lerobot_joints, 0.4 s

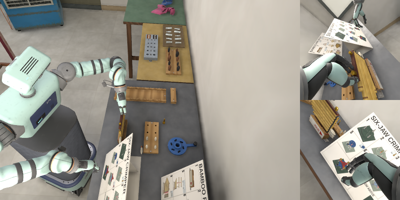R joints 148 77 -133 127 87 -35 62, 501 -162 123, 0 0 -100, 85 52 0, 21, tips 13 23 104, 18 56 106, 3 56 105. L joints 69 66 -22 118 118 -101 43, 500 169 175, -1 0 -100, -64 77 1, 23, tips 12 -22 104, 18 -58 106, 3 -57 105. Torso joints 138. Base. Camera 837 -374 1063, -20 59 -78, 93 37 5
{"right_j1.pos": 147.9, "right_j2.pos": 76.6, "right_j3.pos": -133.3, "right_j4.pos": 127.4, "right_j5.pos": 87.2, "right_j6.pos": -35.0, "right_j7.pos": 62.0, "right_grip.pos": 26, "right_thumb_x.pos": 12.7, "right_thumb_y.pos": 22.8, "right_thumb_z.pos": 104.5, "right_index_x.pos": 17.8, "right_index_y.pos": 56.2, "right_index_z.pos": 105.6, "right_middle_x.pos": 2.9, "right_middle_y.pos": 55.9, "right_middle_z.pos": 104.8, "left_j1.pos": 69.3, "left_j2.pos": 66.0, "left_j3.pos": -22.0, "left_j4.pos": 118.2, "left_j5.pos": 118.4, "left_j6.pos": -101.1, "left_j7.pos": 43.3, "left_grip.pos": 28, "left_thumb_x.pos": 12.4, "left_thumb_y.pos": -22.2, "left_thumb_z.pos": 104.5, "left_index_x.pos": 17.9, "left_index_y.pos": -58.0, "left_index_z.pos": 105.6, "left_middle_x.pos": 2.8, "left_middle_y.pos": -57.0, "left_middle_z.pos": 105.4, "t1.pos": 138.1, "forward.pos": 0.0, "left.pos": 0.0, "turn_left.pos": 0.0}

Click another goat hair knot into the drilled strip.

{"right_j1.pos": 147.6, "right_j2.pos": 76.5, "right_j3.pos": -133.3, "right_j4.pos": 127.3, "right_j5.pos": 86.9, "right_j6.pos": -34.9, "right_j7.pos": 62.1, "right_grip.pos": 26, "right_thumb_x.pos": 12.6, "right_thumb_y.pos": 22.2, "right_thumb_z.pos": 104.5, "right_index_x.pos": 17.7, "right_index_y.pos": 56.8, "right_index_z.pos": 104.9, "right_middle_x.pos": 3.0, "right_middle_y.pos": 55.1, "right_middle_z.pos": 104.8, "left_j1.pos": 71.9, "left_j2.pos": 63.6, "left_j3.pos": -21.6, "left_j4.pos": 109.7, "left_j5.pos": 119.1, "left_j6.pos": -101.1, "left_j7.pos": 44.8, "left_grip.pos": 26, "left_thumb_x.pos": 12.5, "left_thumb_y.pos": -22.7, "left_thumb_z.pos": 104.5, "left_index_x.pos": 17.9, "left_index_y.pos": -56.8, "left_index_z.pos": 105.6, "left_middle_x.pos": 3.8, "left_middle_y.pos": -55.9, "left_middle_z.pos": 105.2, "t1.pos": 138.7, "forward.pos": 0.0, "left.pos": 0.1, "turn_left.pos": 0.0}
